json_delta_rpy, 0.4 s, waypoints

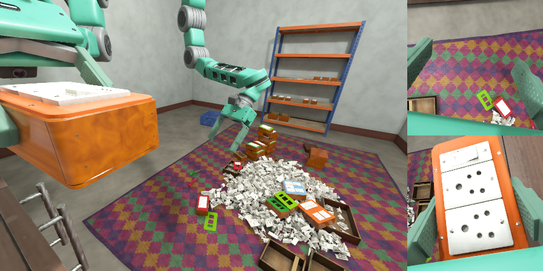R 438 -401 925, 74 14 -65, 20 -98 1, 80. L 339 12 726, -13 -58 -80, -97 23 -1, 104. Base. Camera 630 -440 975, -59 71 -39, 76 65 3

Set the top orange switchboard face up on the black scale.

{"right": {"position": {"x": 0.6, "y": -0.1, "z": 0.8}, "rotation": {"roll": 0.0, "pitch": -0.1, "yaw": 0.0}, "grip": 0.60}, "left": {"position": {"x": 0.7, "y": -0.2, "z": 0.6}}, "base": {"forward": 44.2, "left": -93.9, "turn_left": -0.1}}
